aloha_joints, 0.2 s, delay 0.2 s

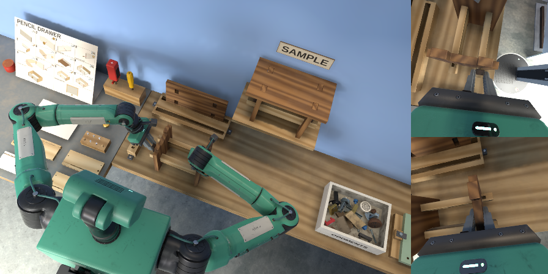R joints 61 45 -68 128 -133 96 77, 527 -177 139, 44 -2 -90, -7 -100 -1, 18. L joints 74 41 -78 115 -91 69 -22, 501 51 159, -3 -48 -88, -100 5 0, 19. Torso joints 685. Base. Camera -134 -253 1541, 48 6 -88, 29 -95 9
[1.286, 0.712, -1.369, 2.014, -1.585, 1.206, -0.375, 0.17, 1.056, 0.791, -1.195, 2.233, -2.314, 1.683, 1.341, 0.16, 0.685, 0.000, 0.000, 0.000]

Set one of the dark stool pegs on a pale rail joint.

[1.268, 0.695, -1.403, 2.012, -1.627, 1.171, -0.372, 0.00, 1.056, 0.791, -1.194, 2.234, -2.314, 1.682, 1.343, 0.00, 0.686, 0.000, 0.000, 0.000]
